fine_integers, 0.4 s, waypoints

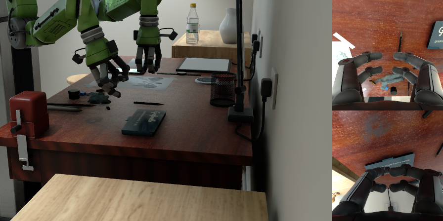R 392 -350 86, 39 0 -92, 23 97 9, 0, tips 0 0 147, 18 11 108, -18 12 108, -18 -12 108. L 430 -111 93, 0 0 -100, -5 -100 0, 21, tips 18 19 131, 18 -18 131, -18 -18 131, -18 18 131. Camera 705 -1431 376, -16 94 -29, 99 17 1
39243,-34964,8594,3375,27192,625,0,15,-30,14687,1842,1116,10804,-1842,1154,10848,-1842,-1152,10845,43006,-11112,9307,31400,-753,19,2080,1842,1867,13078,1842,-1813,13064,-1842,-1812,13064,-1842,1814,13064

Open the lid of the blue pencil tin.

39291,-34953,4550,3371,27191,629,0,20,-14,14684,1842,1102,10788,-1842,1165,10840,-1842,-1163,10838,42971,-11114,5251,31399,-750,20,2090,1842,1862,13086,1842,-1813,13034,-1842,-1813,13034,-1842,1814,13035
